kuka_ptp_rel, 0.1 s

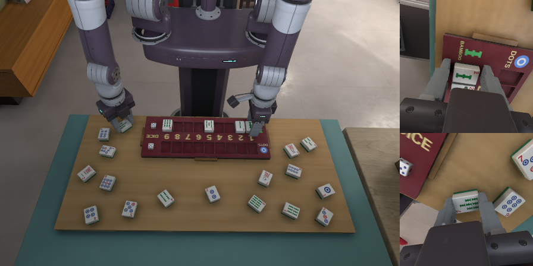R joints 17 18 35 118 -1 9 -61, 323 -272 43, 0 0 -100, 70 -71 0, 39. L joints -8 18 32 123 1 7 97, 324 151 49, 1 0 -100, 100 0 1, 51. Torso joints 647. Base. Camera 800 -38 710, -56 2 -83, -1 100 3

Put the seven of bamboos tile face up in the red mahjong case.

R: PTP_REL {A1 0.09, A2 -0.77, A3 -0.37, A4 0.48, A5 0.11, A6 0.64, A7 -0.20}
R: GRIP(0.3)
L: PTP_REL {A1 0.02, A2 -0.70, A3 -0.36, A4 0.41, A5 -0.08, A6 0.63, A7 0.06}
